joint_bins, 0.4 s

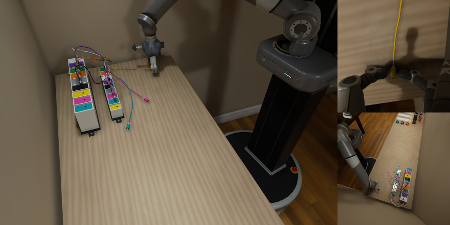R joints 54 61 -2 76 -14 53 48, 414 -527 10, -6 3 -100, -45 -89 0, 26, tips 0 -27 158, 30 123 158, 0 22 160, -30 125 157. Torso joints 834. Base. Camera 929 532 813, -35 -62 -70, -87 50 0

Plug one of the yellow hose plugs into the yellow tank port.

128 132 128 126 129 127 128 21 128 131 127 128 128 128 128 123 128 128 128 128 128 128 128 128
